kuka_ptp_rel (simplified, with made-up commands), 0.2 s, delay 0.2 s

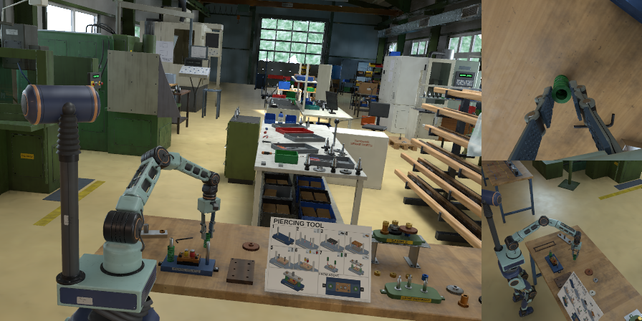R joints 2 59 -38 69 35 64 95, 603 -234 66, -2 0 -100, -69 72 1, 29. Torso joints 399. Base. Camera -1326 -420 906, 97 3 -23, 5 -100 8

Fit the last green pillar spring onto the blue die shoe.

PTP_REL {A1 -1.10, A2 -5.41, A3 -1.51, A4 3.84, A5 -2.00, A6 1.62, A7 -1.00}
GRIP(19.7)
